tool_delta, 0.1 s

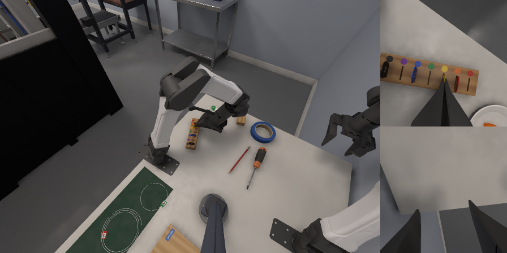R 541 508 255, 0 100 2, -85 -1 52, 75. L 31 585 418, -45 89 9, 19 0 98, 0. Camera 635, 0 82 57, 100 0 0

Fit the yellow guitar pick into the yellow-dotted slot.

R500500500 L500500502500500500499
